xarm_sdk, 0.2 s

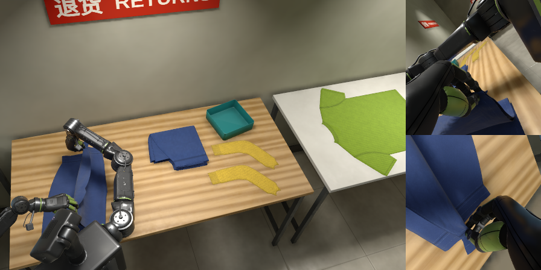R 591 -396 112, -3 -59 -81, 45 71 -54, 0, tips 18 45 122, 22 60 126, 5 56 125, -12 52 122, -28 54 109. L 273 -125 175, -23 -40 -89, 45 77 -46, 0, tips 15 -47 121, 24 -57 126, 3 -55 125, -13 -51 122, -28 -53 109. Base. Camera -587 133 1673, 39 -51 -77, -74 -67 8
right.set_servo_cartesian([591.4, -396.4, 112.2, -146.2, 14.3, 157.0])
right.set_gripper_position(0)
right.move_thumb(18.1, 45.1, 122.0)
right.move_index(22.3, 60.4, 126.0)
right.move_middle(4.8, 56.1, 124.8)
right.move_ring(-12.3, 52.0, 121.6)
right.move_little(-27.6, 53.8, 109.2)
left.set_servo_cartesian([273.0, -124.8, 174.7, -152.5, 0.1, 149.6])
left.set_gripper_position(0)
left.move_thumb(15.3, -47.0, 121.1)
left.move_index(23.7, -57.4, 125.7)
left.move_middle(3.0, -55.4, 124.8)
left.move_ring(-13.0, -51.4, 122.0)
left.move_little(-27.7, -52.6, 109.3)
base.move(0.0, 0.0, 0.0)

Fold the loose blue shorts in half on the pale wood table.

right.set_servo_cartesian([592.8, -394.4, 110.9, -145.6, 14.3, 157.5])
right.move_thumb(19.2, 69.1, 109.1)
right.move_index(19.9, 41.8, 118.4)
right.move_middle(4.7, 48.5, 121.2)
right.move_ring(-12.3, 52.4, 121.6)
right.move_little(-27.5, 54.3, 109.3)
left.set_servo_cartesian([274.7, -122.2, 170.1, -152.2, 0.1, 149.6])
left.move_thumb(19.1, -69.1, 109.3)
left.move_index(20.2, -39.5, 117.7)
left.move_middle(4.1, -47.6, 121.1)
left.move_ring(-13.0, -51.6, 121.9)
left.move_little(-27.5, -53.2, 109.3)
base.move(0.1, 0.2, 0.0)
